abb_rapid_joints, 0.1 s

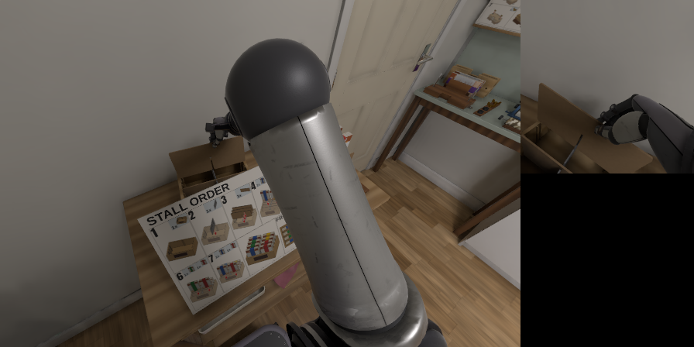R joints 141 -7 -17 96 92 -31 -67, 610 -151 235, 13 39 -91, 99 -13 8, 0, tips 13 34 105, 20 45 106, 5 44 105, -8 36 47. Torso joints 819. Base. Head -29 49. Camera 120 -38 649, 58 -32 -75, -48 -88 0
MoveAbsJ [141.3,-6.7,-16.7,95.9,92.5,-30.8,-66.9], vmax, fine, tool0;
g_MoveTo 0.0;
Set_thumb [13.3,33.5,104.6];
Set_index [20.1,45.1,105.7];
Set_middle [4.7,44.4,105.3];
Set_ring [-8.3,35.8,47.1];
Set_torso [818.8];
Set_base [0.0,0.0,0.0];
Set_head [-28.6,48.7];

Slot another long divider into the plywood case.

MoveAbsJ [140.2,-3.3,-15.3,96.4,98.2,-31.4,-74.6], vmax, fine, tool0;
Set_thumb [14.9,43.7,100.9];
Set_index [18.9,39.7,103.7];
Set_middle [4.4,39.1,102.7];
Set_ring [-8.3,35.4,47.4];
Set_base [-0.1,-0.1,0.0];
